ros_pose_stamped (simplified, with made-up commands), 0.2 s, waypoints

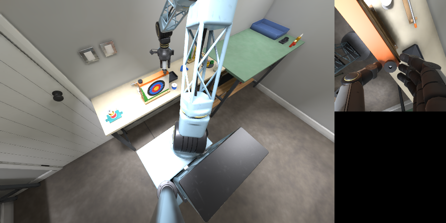R 604 -254 260, 0 -1 -100, 79 -61 1, 44, tips 0 -34 176, 30 32 178, 0 32 178, -30 32 178. Base. Camera -6 165 864, 40 -29 -87, -59 -81 0
pose: {position: {x: 0.6041, y: -0.2539, z: 0.2602}, orientation: {x: 0.898, y: 0.439, z: 0.000, w: 0.003}}
gripper: {position: 0.0436}
thumb: {thumb_x: 0.0000, thumb_y: -0.0345, thumb_z: 0.1762}
index: {index_x: 0.0303, index_y: 0.0319, index_z: 0.1778}
middle: {middle_x: 0.0000, middle_y: 0.0324, middle_z: 0.1777}
ring: {ring_x: -0.0303, ring_y: 0.0320, ring_z: 0.1780}
base: {forward: 0.0000, left: 0.0000, turn_left: 0.000}

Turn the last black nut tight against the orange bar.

pose: {position: {x: 0.6035, y: -0.2547, z: 0.2600}, orientation: {x: 0.785, y: 0.620, z: -0.001, w: -0.001}}
gripper: {position: 0.0439}
thumb: {thumb_x: 0.0000, thumb_y: -0.0341, thumb_z: 0.1762}
index: {index_x: 0.0303, index_y: 0.0316, index_z: 0.1780}
middle: {middle_x: 0.0000, middle_y: 0.0325, middle_z: 0.1777}
ring: {ring_x: -0.0303, ring_y: 0.0316, ring_z: 0.1783}
